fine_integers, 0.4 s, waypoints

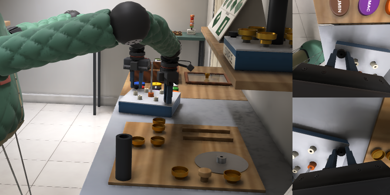R 713 225 71, 0 0 -100, 29 -96 0, 27. L 570 429 72, 0 0 -100, 97 -24 0, 27. Base. Camera 712 -1442 547, -5 96 -27, 100 6 3
71259,22503,7134,-31060,-4630,59,2662,57031,42870,7174,-24678,-19407,42,2679,0,0,0

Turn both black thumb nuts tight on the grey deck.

71163,22465,6995,-30193,8842,9,1363,57020,42862,6996,-30611,-6972,39,1378,0,-4,0
